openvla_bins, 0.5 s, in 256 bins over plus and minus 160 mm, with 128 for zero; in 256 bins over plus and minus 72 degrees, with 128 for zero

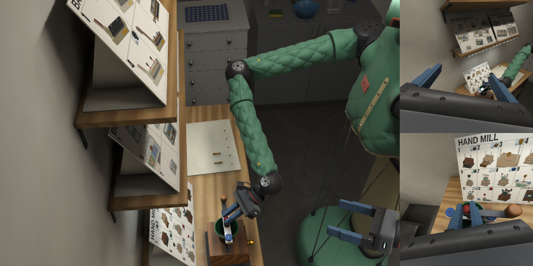R 101 312 1437, -71 64 28, -33 -66 67, 17. L 326 198 917, -86 -19 47, 51 -35 79, 110. Base. Camera 1495, -5 -70 -72

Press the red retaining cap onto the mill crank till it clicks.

127 125 122 128 128 128 2 127 129 128 128 128 128 255 128 128 128
